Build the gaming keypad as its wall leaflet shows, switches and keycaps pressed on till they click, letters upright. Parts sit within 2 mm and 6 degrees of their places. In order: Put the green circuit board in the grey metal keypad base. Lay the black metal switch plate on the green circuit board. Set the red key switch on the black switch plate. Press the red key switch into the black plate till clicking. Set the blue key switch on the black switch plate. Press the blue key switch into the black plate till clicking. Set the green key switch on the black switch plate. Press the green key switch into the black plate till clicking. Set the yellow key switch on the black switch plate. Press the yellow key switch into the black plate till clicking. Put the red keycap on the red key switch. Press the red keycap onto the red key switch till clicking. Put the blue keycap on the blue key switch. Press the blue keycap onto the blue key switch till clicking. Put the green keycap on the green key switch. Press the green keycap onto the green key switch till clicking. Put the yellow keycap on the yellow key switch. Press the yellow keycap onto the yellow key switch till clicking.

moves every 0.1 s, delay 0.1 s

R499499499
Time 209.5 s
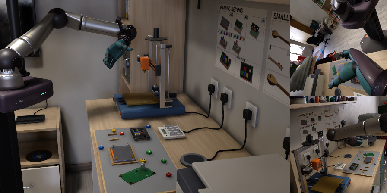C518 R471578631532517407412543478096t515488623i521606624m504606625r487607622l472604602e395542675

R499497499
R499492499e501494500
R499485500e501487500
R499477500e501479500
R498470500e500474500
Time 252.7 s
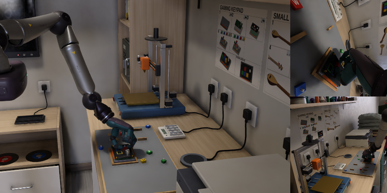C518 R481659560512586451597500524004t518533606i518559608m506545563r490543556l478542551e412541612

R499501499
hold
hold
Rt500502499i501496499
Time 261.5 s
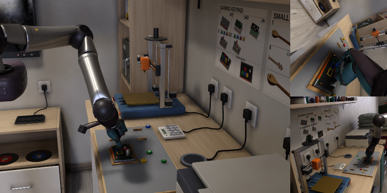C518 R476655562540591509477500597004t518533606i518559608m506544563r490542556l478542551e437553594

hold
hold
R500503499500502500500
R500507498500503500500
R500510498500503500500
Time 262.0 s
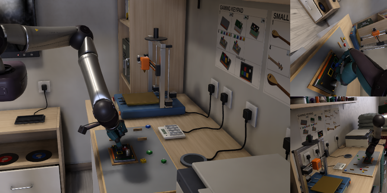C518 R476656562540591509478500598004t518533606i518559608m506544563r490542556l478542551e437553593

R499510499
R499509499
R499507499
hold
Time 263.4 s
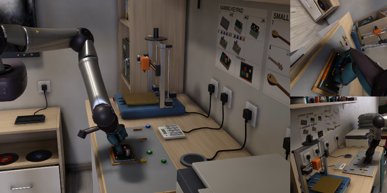C518 R476660562540591508480500598010t518529606i518563607m506544563r490542556l478542551e437556592

Rt500498500i500502501
Rt500499500
hold
Rt500502500i499502502
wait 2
R500491499i499503502
R500483497
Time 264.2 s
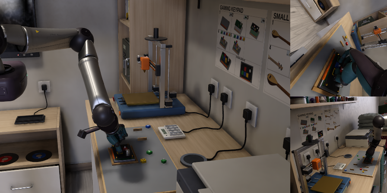C518 R476659562540591508480500598011t518528606i517565609m506544563r490542556l478542551e437555592

R502482489m500500501r500500501l500500501e503493497
R502488482i500499499m500499505r500500503l501498503e506500493
R502498483m500500506r500499503l501497504
R502506489m500500506r500498507l500499503
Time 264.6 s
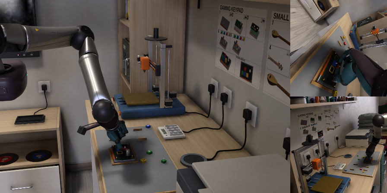C518 R477655558540591508480500598011t518529606i517566609m506544566r490542558l478541553e438553592

R501511495m500500506r500499505l500499502
R500514498i500500499r500500504l500500502
R498512498m500500503r500500502
Rr500500502l501500502
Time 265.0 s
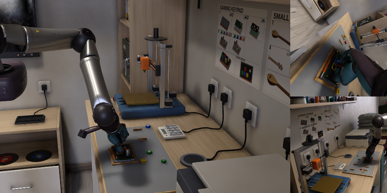C518 R478657557540591509480499598011t518529606i518565605m506544573r490540564l478539556e440556590

Ri500501503
R497508497i499501504l500500502
R497508497499500500500i499501505l500500502
hold
R497502497t500499500i499502505
R498491497498501500500i499503506m500500501
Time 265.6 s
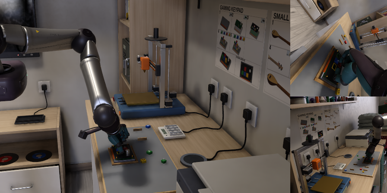C518 R478657557540591510480498598010t518529606i518565605m507544574r490540566l478539559e440556589

R505483496498505499500i499504506
R515478494499512498500
R525480492500519497500i500500499e501479501
R531488490500523497500i500498497e502484499
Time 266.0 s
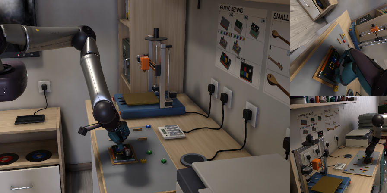C518 R481653556541591505488500599013t518528606i517569611m506544574r490540566l478539559e440550590

R533495490500524497500
R534498490500525497500i500499498
R535499490500525497500
R534499490500525497500
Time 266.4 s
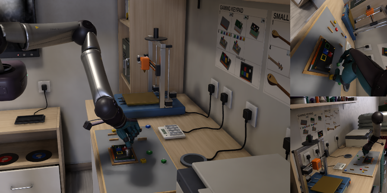C518 R490651553543590495511500599012t518528606i517567608m507544574r490540566l478539559e441547589

R534500489499526498500
R535499490499526498500e499495501
R535500490499526498500e499496501
R535500490498525497500
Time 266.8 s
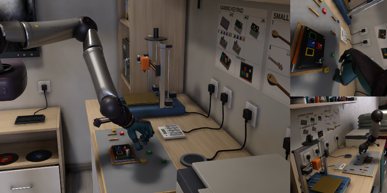C518 R504651549541589481543500590012t518528606i517567608m507544574r490540566l478539559e442544588

R535501490498525497500
R535503490498525497500
R531509491499522498500
R522518493499516498500
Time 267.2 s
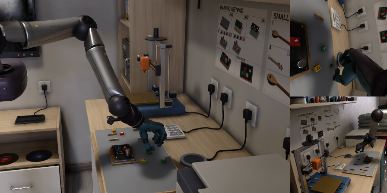C518 R515652545536587468566500575012t518528606i517567608m507544574r490540566l478539559e442543587

R513520496499510499500
R505515498
hold
hold
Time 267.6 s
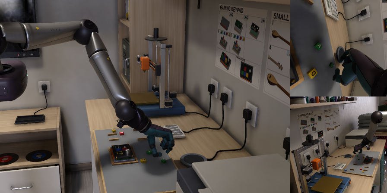C518 R520657544533587463575500567012t518528606i517567608m507544574r490540566l478539559e443547587

hold
hold
R500507499500498500500
R500515499500497500500
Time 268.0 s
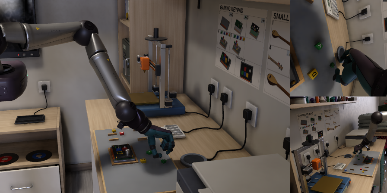C518 R520658544533587463575500567012t518528606i517567608m507544574r490540566l478539559e443548587

R499518499500497500500
R499516499e500519498
R499510499
hold
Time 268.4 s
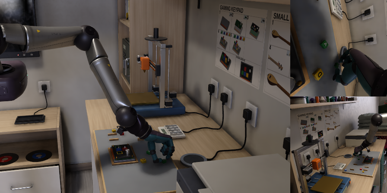C518 R520663544534587464573500569012t518528606i517567608m507544574r490540566l478539559e443554586

hold
R499500499
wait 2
Rt500504500i501495500
hold
